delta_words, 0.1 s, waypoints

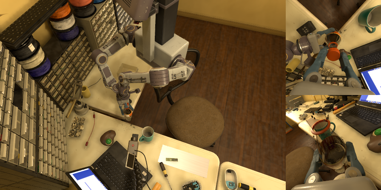R -134 1158 593, 43 37 -82, -89 0 -46, 57. L -132 1036 589, 0 100 0, 9 0 -100, 29. Base. Camera 1282, -2 85 53, 100 2 0

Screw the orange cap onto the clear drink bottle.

R up 1 close 8 L down 15 close 28 B500500500
